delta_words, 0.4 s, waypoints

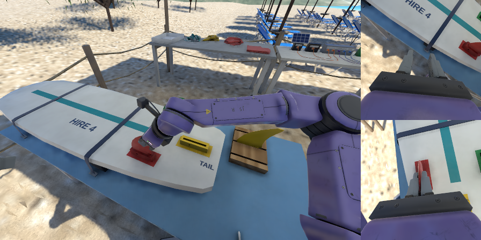R -124 357 285, -59 77 26, 40 -1 92, 9. L -445 290 163, -3 77 64, 100 0 5, 40. Base. Head -7 42. Camera 578, 0 67 74, 100 0 0

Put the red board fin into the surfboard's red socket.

R right 1 down 10 tipaway 0 close 8 L away 1 tipaway 1 B500500500
